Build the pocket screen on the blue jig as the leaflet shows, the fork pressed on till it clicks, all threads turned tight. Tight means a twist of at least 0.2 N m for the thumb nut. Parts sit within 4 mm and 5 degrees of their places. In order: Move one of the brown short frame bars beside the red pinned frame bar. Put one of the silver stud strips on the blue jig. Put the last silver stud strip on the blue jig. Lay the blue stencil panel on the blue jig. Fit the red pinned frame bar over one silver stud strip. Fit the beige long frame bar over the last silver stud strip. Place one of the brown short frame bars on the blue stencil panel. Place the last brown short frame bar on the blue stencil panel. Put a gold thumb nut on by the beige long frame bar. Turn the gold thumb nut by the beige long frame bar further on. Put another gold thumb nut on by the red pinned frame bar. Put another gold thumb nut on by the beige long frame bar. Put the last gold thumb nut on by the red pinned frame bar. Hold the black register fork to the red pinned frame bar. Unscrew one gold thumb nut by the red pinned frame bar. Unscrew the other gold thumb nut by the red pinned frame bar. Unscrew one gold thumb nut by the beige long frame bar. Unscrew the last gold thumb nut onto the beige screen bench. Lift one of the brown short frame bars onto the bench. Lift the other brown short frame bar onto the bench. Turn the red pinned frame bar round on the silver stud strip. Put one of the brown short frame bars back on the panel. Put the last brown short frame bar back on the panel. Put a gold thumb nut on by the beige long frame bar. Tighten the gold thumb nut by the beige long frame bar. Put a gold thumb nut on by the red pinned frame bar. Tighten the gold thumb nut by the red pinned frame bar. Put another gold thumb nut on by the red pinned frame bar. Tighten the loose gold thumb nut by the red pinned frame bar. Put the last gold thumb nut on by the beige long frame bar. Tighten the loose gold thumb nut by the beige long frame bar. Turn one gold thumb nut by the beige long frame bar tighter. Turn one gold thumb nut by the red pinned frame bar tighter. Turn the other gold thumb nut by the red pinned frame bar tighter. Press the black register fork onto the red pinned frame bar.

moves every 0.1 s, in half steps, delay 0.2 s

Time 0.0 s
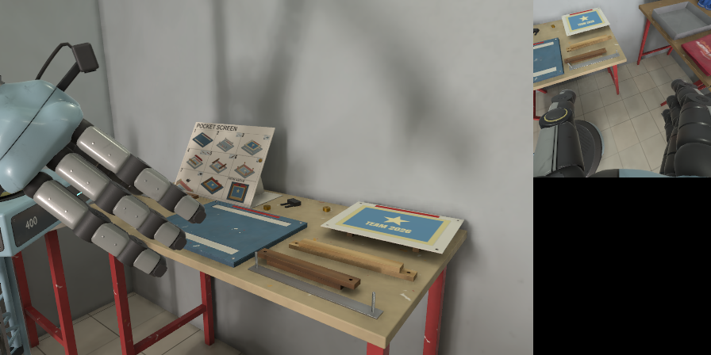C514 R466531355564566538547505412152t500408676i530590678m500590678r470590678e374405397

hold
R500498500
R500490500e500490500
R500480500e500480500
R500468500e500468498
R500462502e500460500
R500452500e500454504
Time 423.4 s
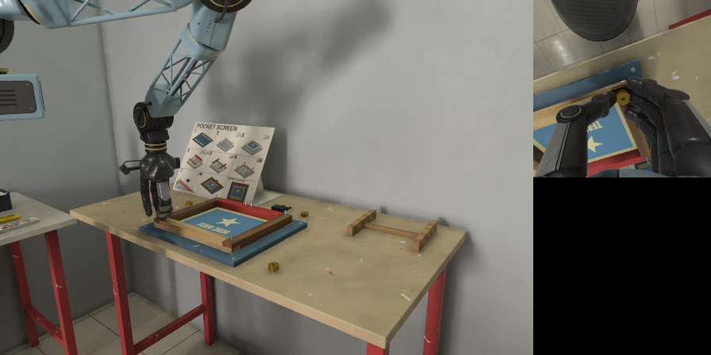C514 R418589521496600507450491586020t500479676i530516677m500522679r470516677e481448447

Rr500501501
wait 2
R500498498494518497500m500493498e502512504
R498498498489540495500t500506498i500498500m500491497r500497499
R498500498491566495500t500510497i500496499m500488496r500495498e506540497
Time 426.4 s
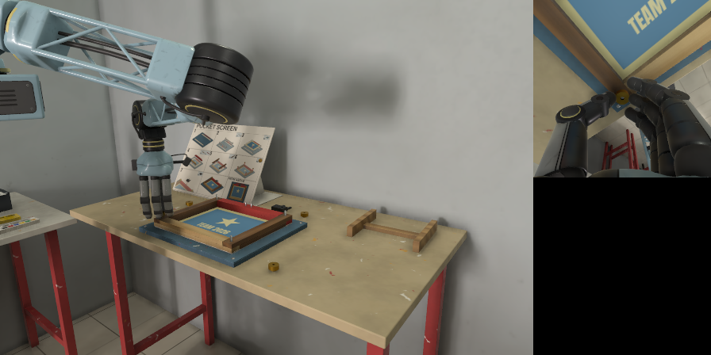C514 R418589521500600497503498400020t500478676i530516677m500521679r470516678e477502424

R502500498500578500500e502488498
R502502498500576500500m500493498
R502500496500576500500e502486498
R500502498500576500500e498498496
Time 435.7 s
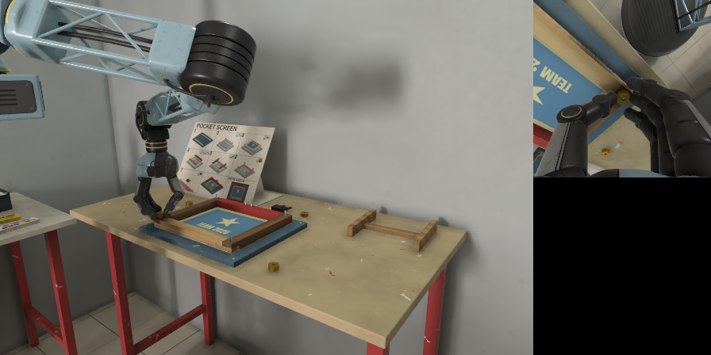C514 R419589521497600500400497500019t500481676i530515676m500523679r470515676e479492425

Ri500501501
Rt500505498m500492497
R496500500500490500500t500502499i500500499m500497499r500499499
R496500500500476500500t500500499m500501500r500499499e505486509
R498500500500446500500t500499500i500500499r500500499e507470523
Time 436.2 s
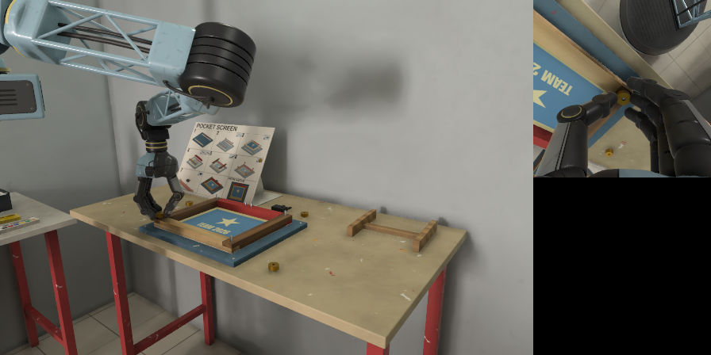C514 R419589521497600500400497501019t500480676i530515677m500523679r470516677e479492425

R498500500500418500500i500501500m500501500r500502500
R498500502500404500500i500502500m500501500e513438542
R498498504500404500500t500498500i500504500m500503500r500504500
R498498504500404502500t500494500i500507501m500505500r500507501e507442547
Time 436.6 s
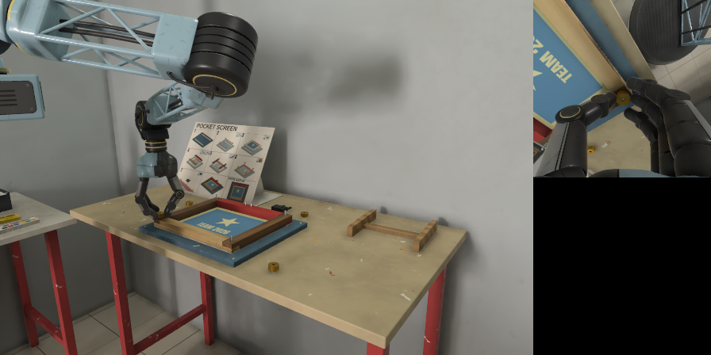C514 R418589521498600499405497469023t500478676i530515676m500524679r470515676e481487429

R498500502498404502500t500493499i500508501m500504499r500508501
R498500500500404502500t500495500i500506502m500501500e503444541
R500498500500404500500t500498500i500504501m500498499r500504501e503446541
R500498500500404500500m500498500
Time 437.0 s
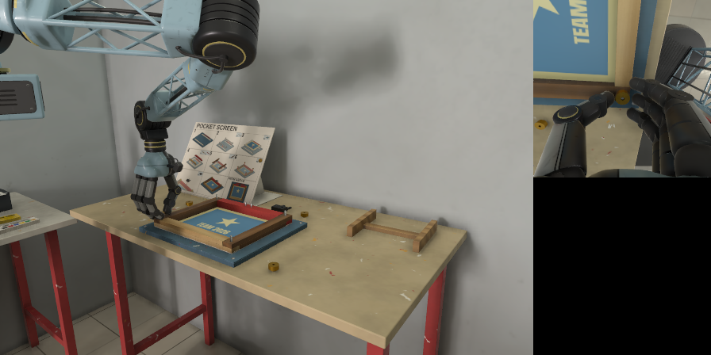C514 R418589521499600497446497416031t500474676i530521677m500528679r470521677e483474438

R498498500500404500500r500502501e497446544
R498500500500402502500
R498500500500402502500i500501500e493450539
R500498500500400500500
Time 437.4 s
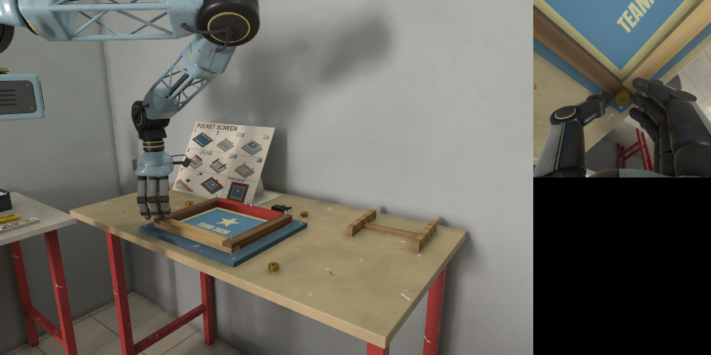C514 R418589521501600497511497401032t500471676i530525678m500527678r470525678e483463447

R498500498500400500500e492448537
R498498498500400500500
R500500498498402502500e487448541
R500498500498400502500
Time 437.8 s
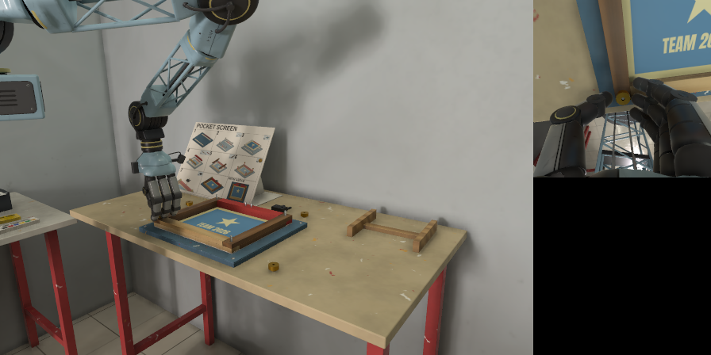C514 R417589521503600498573497431032t500472676i530526678m500526678r470526678e481452456

R500500500500400502500e481448542
R500498498500400500500
R500498496500402500500e477448542
R500498498500400500500
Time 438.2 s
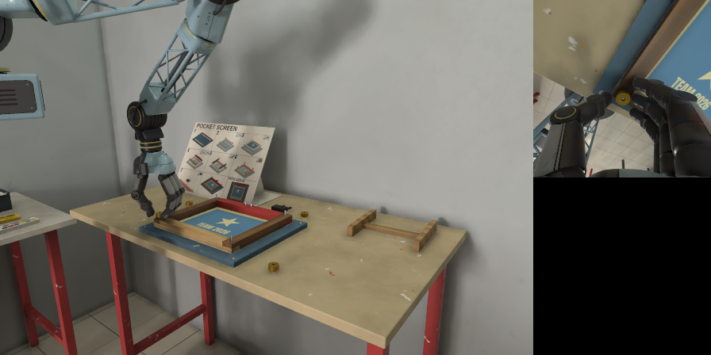C514 R417589521503600500600497495032t500472676i530526678m500526678r470526678e478441465

R502500498498400500500e472448547
R502498498498398500500
R502500498498398502500e463446556
R502498500500396502500
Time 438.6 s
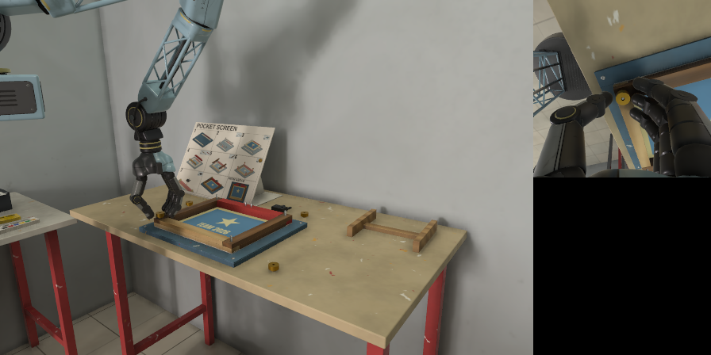C514 R417589520503600502579497561032t500472676i530526678m500526678r470526678e473430474

R502498500500396500500
R502500500500394500500e443448574
R502502500498392500500e438454579
R502502500498404500500
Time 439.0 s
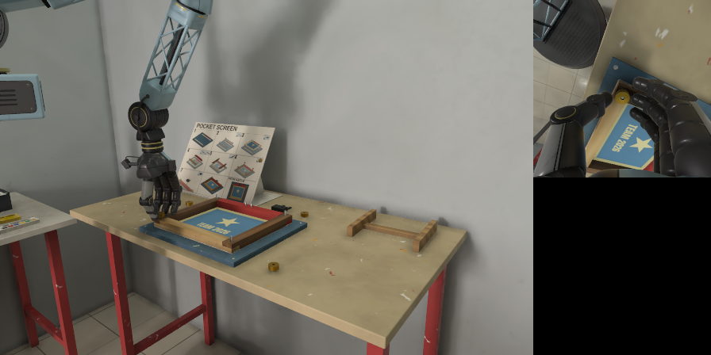C514 R418589520500600503518497598032t500472676i530526678m500526678r470526678e464419486

R502498500498444500500
hold
hold
hold
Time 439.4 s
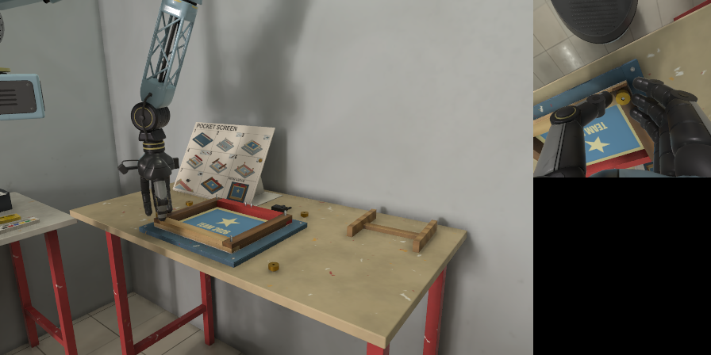C514 R418589520498600503457497590032t500472676i530526678m500526678r470526678e453411500

R498502500500520500500t500501500m500499500r500499500e518512480
R498502500500544500500t500505500i500496500m500495500r500496500
R498500496500574500500r500495500e551534440
R498500498500596500500t500505500m500495500r500495500
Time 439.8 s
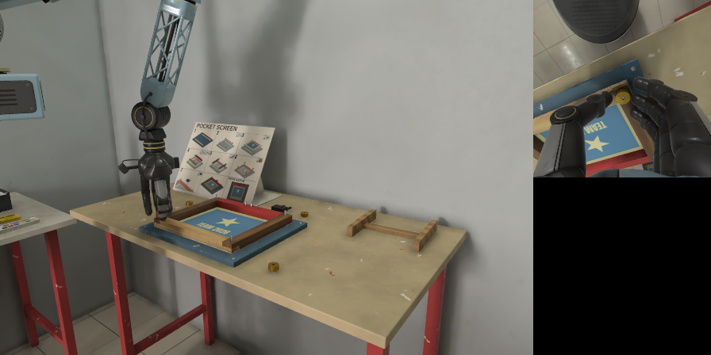C514 R418589521499600502461497592031t500472676i530526678m500526678r470526678e454412499

R496500500502606500500t500505500i500496501m500499500r500495500e562554419
R498500500502606498500i500496500
R498500500502604498500t500501500i500501500m500498499r500499500e551558427
R498500502502602500500t500504498i500499499m500495498r500499499e544562433
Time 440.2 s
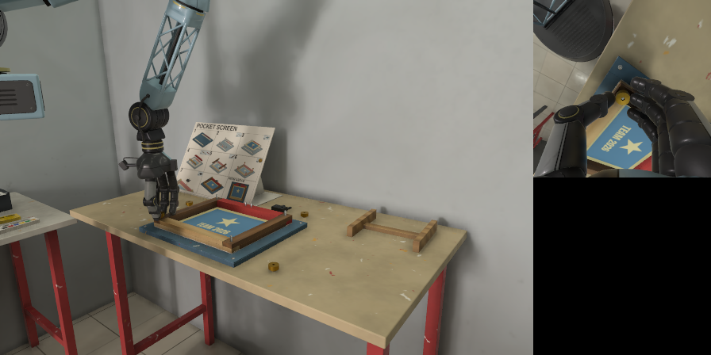C514 R417590520500600502521498598024t500477676i530522678m500523679r470520678e464420486

R498502502502602500500t500508497i500498499m500493498r500497499
R498502500500602500500t500512495i500495498m500492497r500495498e533562445
R498502502500602500500t500511496m500492498
R500500502502600500500i500496499m500491498r500496499e527558445
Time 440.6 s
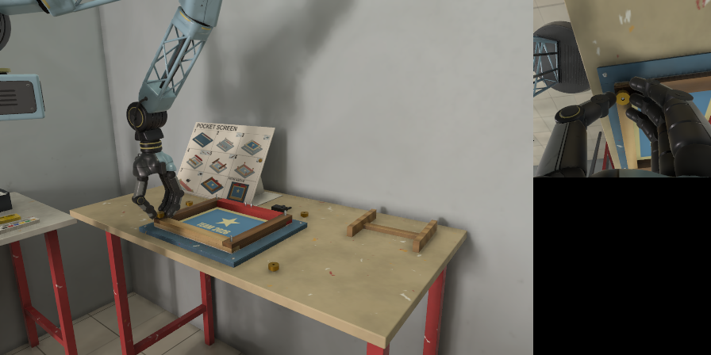C514 R417589520502600502581497559021t500478676i530520677m500522678r470518677e473431473

R502500502502600498500i500498500m500490498
R500500500500598500500m500489497e520558452
R500500500500598500500t500510497i500499500
R500502500500598500500e516558453
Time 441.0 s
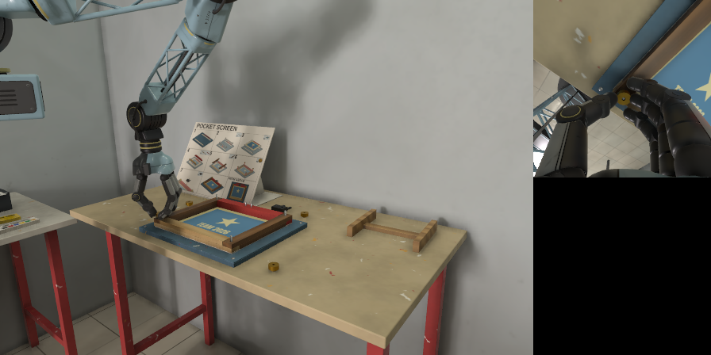C514 R417589521503600500600497492019t500480675i530516676m500523678r470513676e479443463

R502502500500598498500
R502502500500598498500i500499500m500489497r500499500e511560455
R502502498500598498500
R502502498500600500500t500509497i500500501m500490497r500500501e508558451
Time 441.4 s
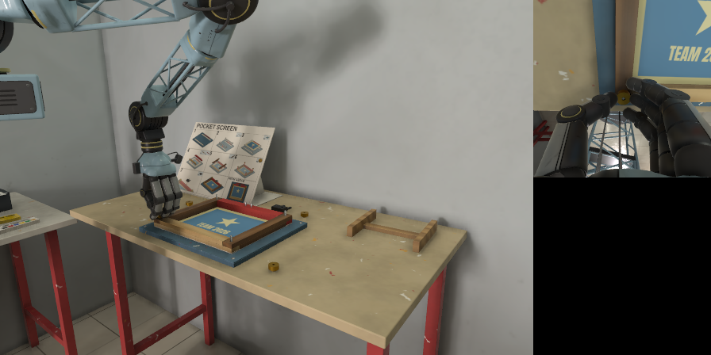C514 R417589521502600498572497430019t500480675i530515676m500523679r470513676e482454454

R502502498500598500500t500508497i500501500r500501500
R502502498500598498500t500507497m500492498r500502500e503558454
R500502498500598498500t500506498i500502500m500493498r500502500
R500502496500598498500t500505498m500492498e497564453
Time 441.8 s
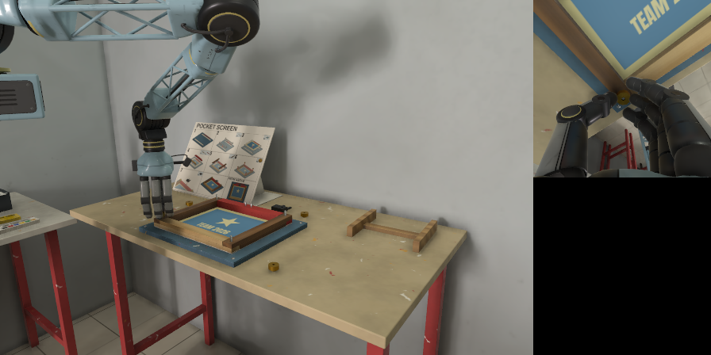C514 R418589521500600497510497401019t500480676i530515677m500522679r470513677e483465445

R500500496500598500500t500508497i500501500
R500502496500598500500t500510497i500499500m500490498r500499500e491564455
R500502496500596498500t500511496m500490497r500498500
R498502496500594498500t500511496i500498500e489562460
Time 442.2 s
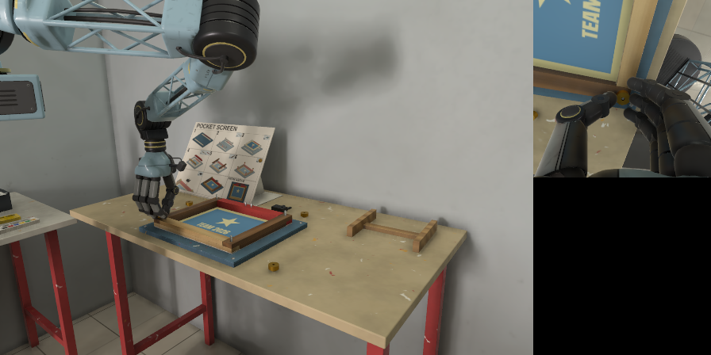C514 R418589521498600497444497417020t500479676i530516676m500522679r470514676e482477436

R498502496500594498500i500499500
R498502496500594500500t500509497m500491497r500501500e483566460
R498502498500570500500t500507497i500501500m500492497
R498502498500536500500t500506498i500502501m500492498
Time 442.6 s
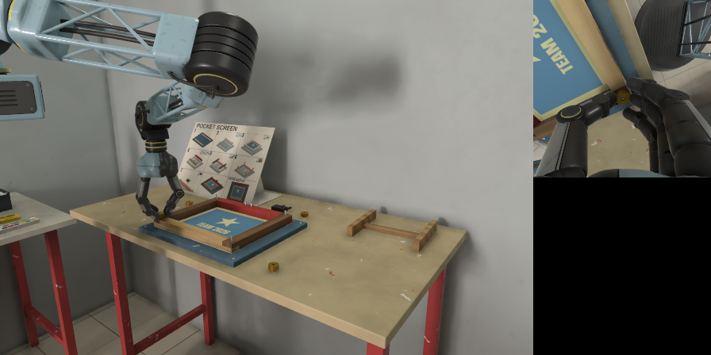C514 R418589521498600499405497470019t500480675i530515676m500522679r470512676e480490427

Rt500505499m500493498r500502501
Rt500505498m500491497
Rt500506498r500501500
R496502500500496500500t500504499m500494499
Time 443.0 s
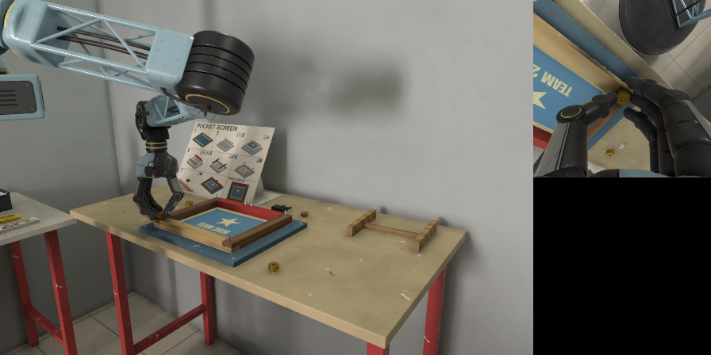C514 R419589521497600500400497503020t500480676i530516677m500523679r470514677e478496423

R496500500500486500500t500501500m500498500
R498500500500472500500t500499500m500501500
R498500500500444500500i500501500r500501500e511460523
R498500502500418500500t500499500i500502500m500502500e514448532
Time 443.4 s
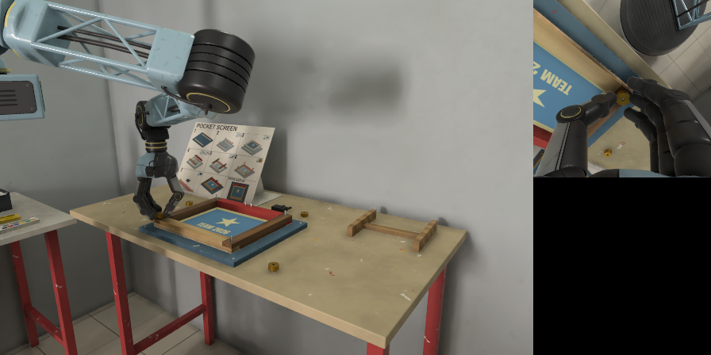C514 R418589521497600500400497498021t500479676i530516677m500523679r470515677e479495424

R498500502500404500500m500502500r500502500
R498500502500402502500t500497499i500504500m500504500r500504500e513436540
R498498502500404502500t500494499i500507500m500505499r500509500
R498498502500404502500t500494499m500502499r500509501e507444539
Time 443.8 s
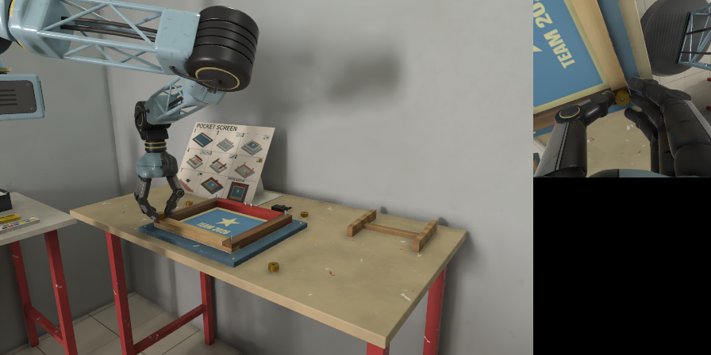C514 R418590521498600498417498445025t500476676i530518677m500525679r470516677e481486430

R498498502500404500500t500496500i500505500m500500499
R498500500500404500500t500499500i500503501m500498500e503446541
R498500500500404500500r500502501
R498500500500404502500e500448536
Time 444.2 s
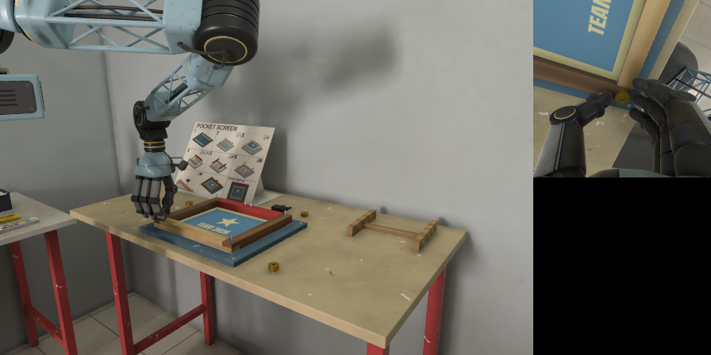C514 R418589521500600497470497405033t500471676i530525677m500528678r470525677e483474439

R500498500500404502500
R500498500500402500500e495446540
R498500500500400500500
R498500500500400500500e491444543
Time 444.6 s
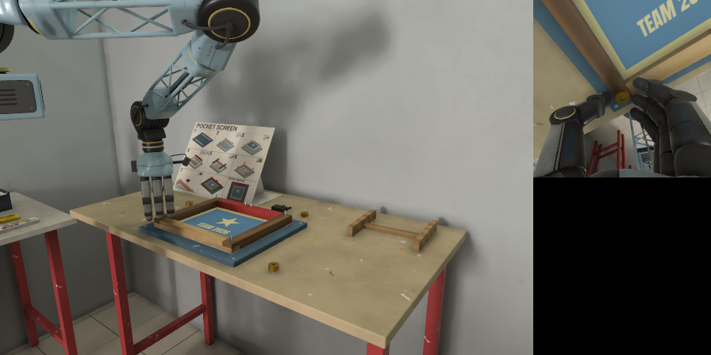C514 R418589521501600498537497407032t500471676i530526678m500526678r470526678e483462447

R500498498500400500500e489444539
R500498496498400502500
R500498498498400502500e485446541
R500500500500400500500
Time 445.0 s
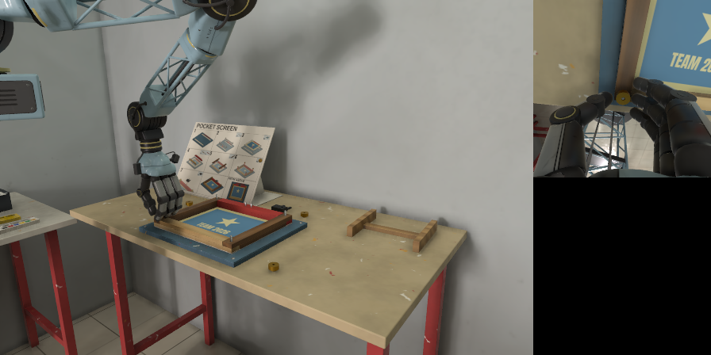C514 R417589521503600499588497454031t500471676i530526678m500526678r470526678e481451456

R500500498500400500500e481448542
R500498496500402500500
R500498498498402502500e474444547
R500500498498400502500
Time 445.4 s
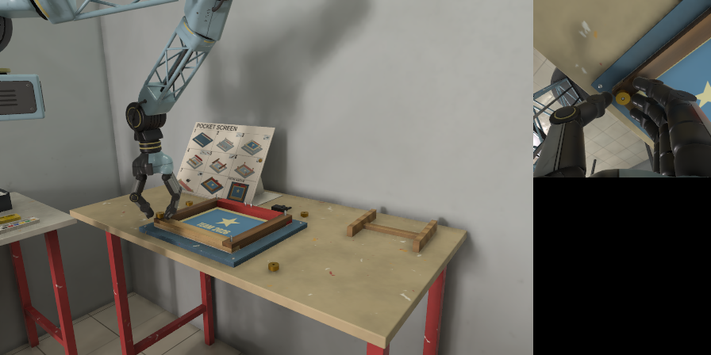C514 R417589521503600501597497522031t500471676i530526678m500526678r470526678e477440465

R502500498500400500500
R502498498500400500500e463446556
R502498500498400500500
R504498500498398500500e454446565
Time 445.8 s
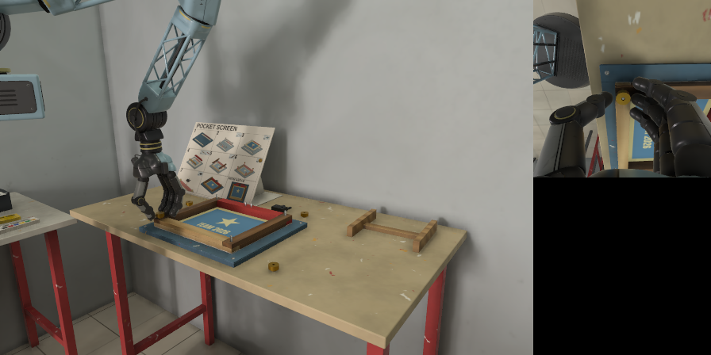C514 R417590520502600503560497580031t500471676i530526678m500526678r470526678e472428476

R502500500500394500500
R502500500500390502500e439450575
R502500500498404500500
R502500502498446500500
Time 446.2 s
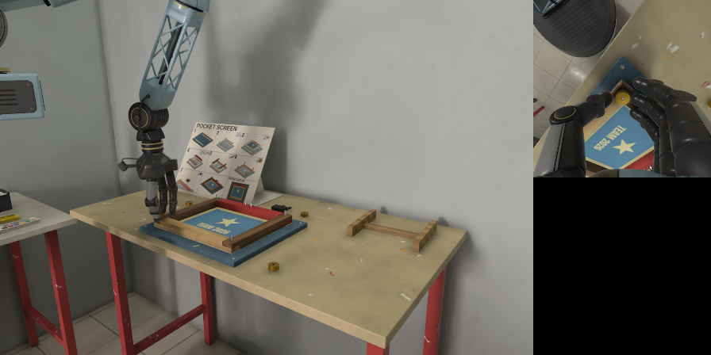C514 R418590520500600503491496599031t500471676i530526678m500526678r470526678e463418488

R500500500498482500500
hold
hold
hold
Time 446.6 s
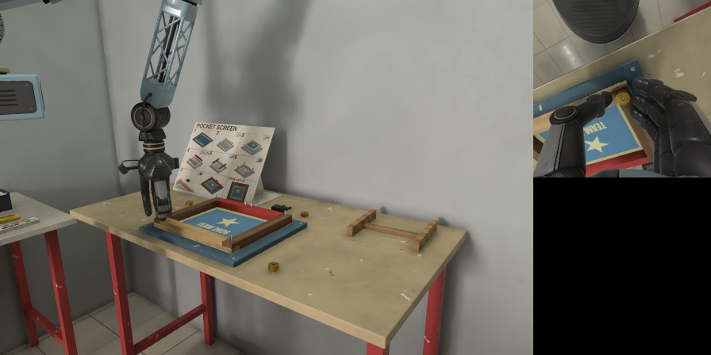C514 R418590520499600502457497590031t500471676i530526678m500526678r470526678e455412498

R500500500
R500500498500508500500t500502500i500497500m500497500r500497500e512506487
R500500500500526500500t500504500i500495500m500495500r500495500
R498500500500550500500i500495500m500495500r500495500
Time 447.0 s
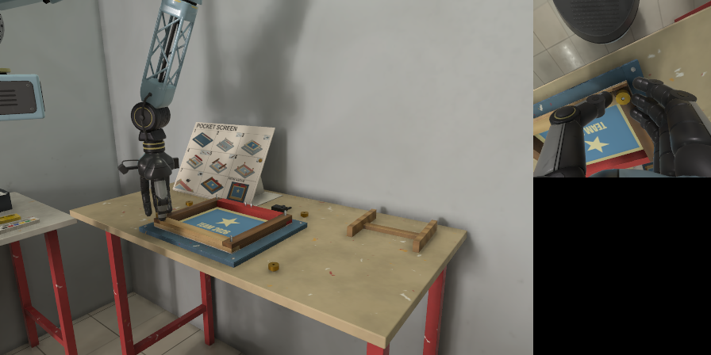C514 R418590520499600502458497591031t500472676i530526678m500526678r470526678e454412499

R498500498502578500500t500504500i500495500m500495500r500495500e550538437
R496500498502598500500t500504501i500496500m500501500r500496500e562552421
R500500498500604500500t500504501m500501500e560558418
R498500498500604500500t500500499i500499500m500497499r500499500
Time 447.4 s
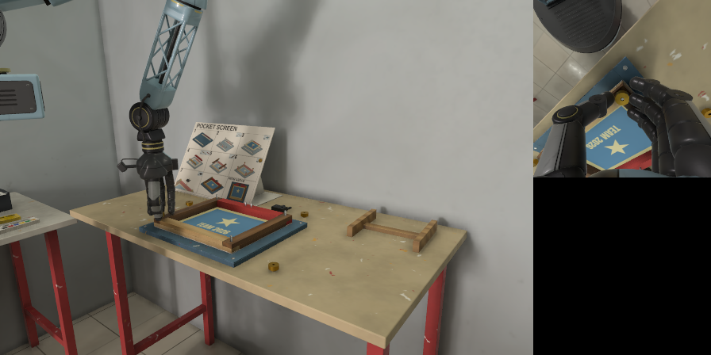C514 R417590520500600503498497600023t500476675i530520678m500522679r470520678e460416492

R496502500502604500500t500503498i500498499m500493498r500498499e546558431
R496500502502602498500t500508496i500496498m500491497r500496498e542560436
R500500500500602498500t500510496i500495498m500491497r500495498
R500502500500600500500e531560445
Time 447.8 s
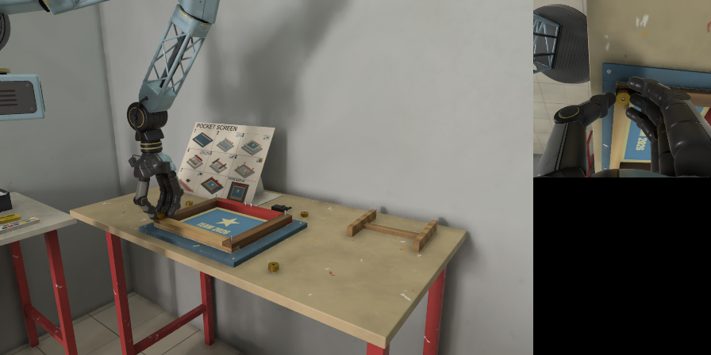C514 R417590520501600502566497575022t500478675i530518678m500523678r470518678e471427477

R498502502502600500500i500497499m500490497r500497499
R500500500502598498500e524560448
R500500500500598498500t500508498
R500500502500598500500e518558454
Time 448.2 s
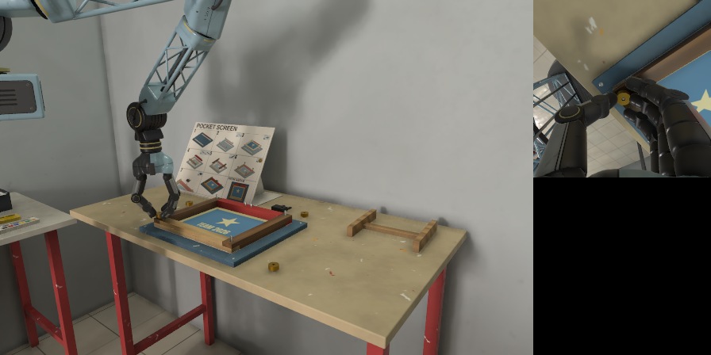C514 R417590521502600501599498515019t500480674i530514676m500523678r470514676e477439466

R500500500500598500500i500499500
R502502500500598500500m500489497r500499500e513560455
R500502500500600498500t500509497i500499500
R500502500500600498500i500499500e509562457
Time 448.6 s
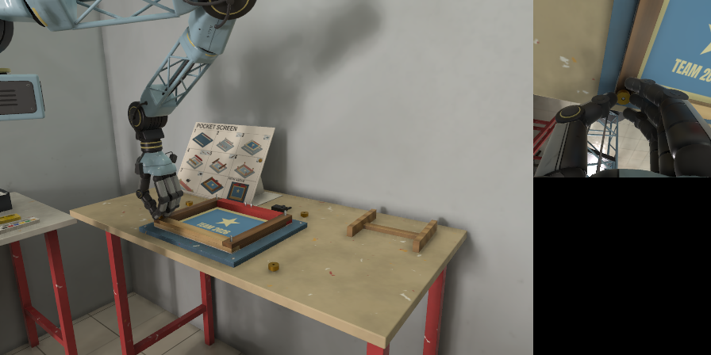C514 R417589521502600498586498448019t500480675i530513676m500522678r470513676e481450457

R500502498500598498500r500499500
R502502498500598500500m500488497e506558452
R500500498500598500500t500508497m500489497
R500502498500598498500e501562456
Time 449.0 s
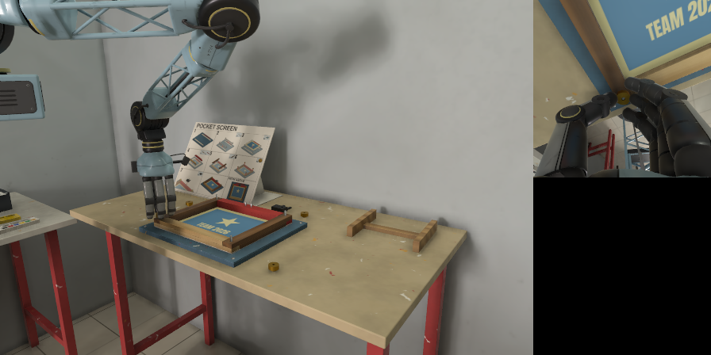C514 R418589521501600497532497405019t500480675i530512676m500522679r470512676e483462448

R500502498500598498500t500507498m500490497r500501501
R500502498500598500500t500506498i500501501e495562455
R500502496500596500500
R498502496500594498500t500506498m500491497r500501500e491564459
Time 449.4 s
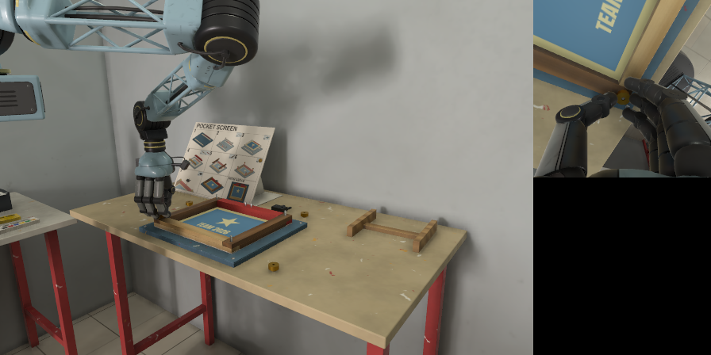C514 R418589521499600497456497410019t500480675i530512676m500522679r470512676e483476437

R498502498500594498500t500505498i500501500
R498502498500594500500r500501500e487564460
R498502498500594500500i500501500m500493498
R498502496500594500500t500506498m500492498e480566461
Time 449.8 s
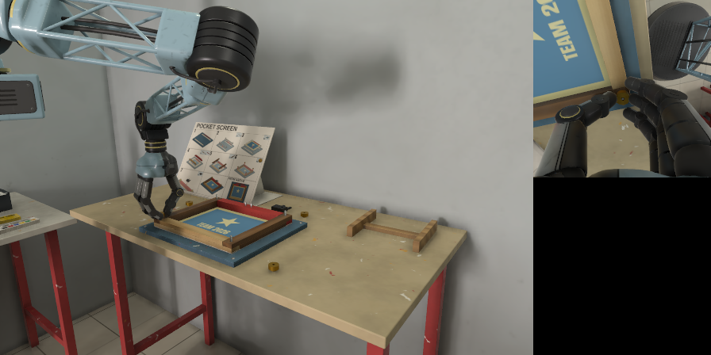C514 R418589521498600499414497449019t500479675i530513677m500522679r470513676e481486430

R498502498500572500500t500507498i500499500r500499500
R498502498500536500500t500508498m500491498
Rt500508497m500491497
hold
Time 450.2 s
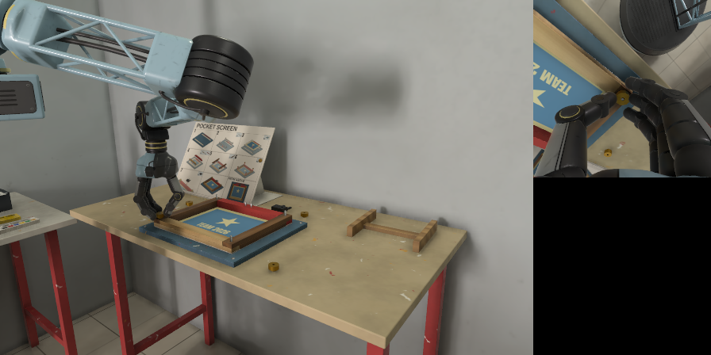C514 R418589521497600500400497504019t500479675i530513677m500522679r470513677e478498422

Rt500506498
R498502500500496500500t500504499m500494498
R498500500500488500500t500501500m500498500
R498498500500472500500t500499500m500501500
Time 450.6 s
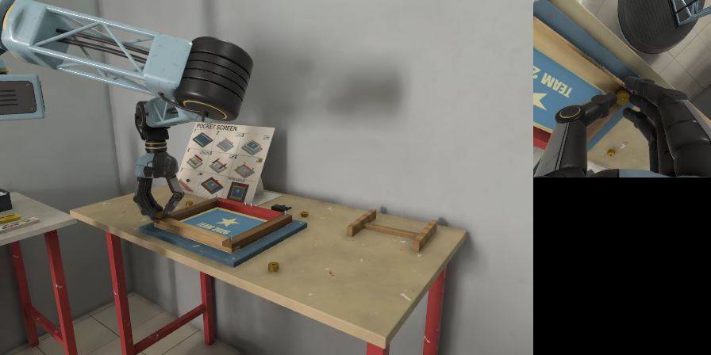C514 R418590521497600500400497505019t500479675i530512677m500522679r470513676e478498422

R498500500500444500500i500501500r500501500e511462523
R498500502500418500500t500499500i500502500m500501500r500502500
R500500502500406500500m500501500e516440538
R498500504500402500500t500497499i500504500m500504499r500504500
